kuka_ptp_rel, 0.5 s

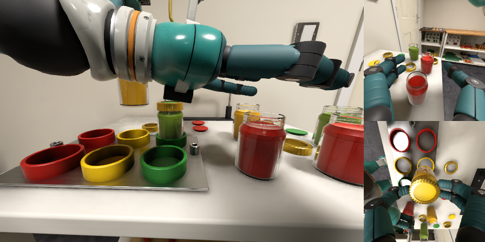R joints 141 49 -85 98 115 -89 96, 461 -15 976, 1 0 -100, 96 -29 1, 48, tips 0 -33 134, 12 31 131, -12 33 132. L joints 120 45 -97 130 134 16 40, 292 -188 937, -16 -97 -17, -99 16 -1, 78, tips 0 49 145, 12 -47 147, -12 -47 147. Torso joints 356. Base. Camera 180 -29 927, 92 -31 -25, -32 -95 0

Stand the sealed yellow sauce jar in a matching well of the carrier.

R: PTP_REL {A1 -2.89, A2 -0.38, A3 -2.70, A4 2.89, A5 -3.34, A6 4.62, A7 1.44}
R: GRIP(33.4)
R: SET_thumb({thumb_x 0.0, thumb_y 1.0, thumb_z -1.0})
R: SET_index({index_x 0.0, index_y 0.1, index_z 1.1})
R: SET_middle({middle_x 0.0, middle_y 1.0, middle_z 0.2})
L: PTP_REL {A1 0.12, A2 0.04, A3 0.00, A4 0.04, A5 0.07, A6 0.01, A7 0.01}
L: GRIP(78.7)
